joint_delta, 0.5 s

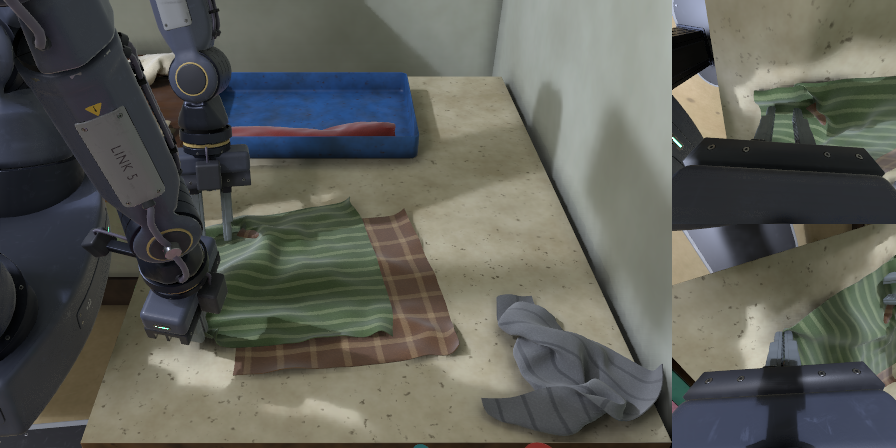R joints -8 34 -3 138 -13 7 36, 301 -105 26, 3 29 -96, 31 91 29, 2. L joints -17 38 -8 132 -3 12 -74, 316 94 21, -1 -24 -97, 100 5 -2, 25. Torso joints 489. Base. Camera 398 -712 611, 9 80 -59, 99 -11 0

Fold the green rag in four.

R497500499499501501501501 L411454424508530545604517
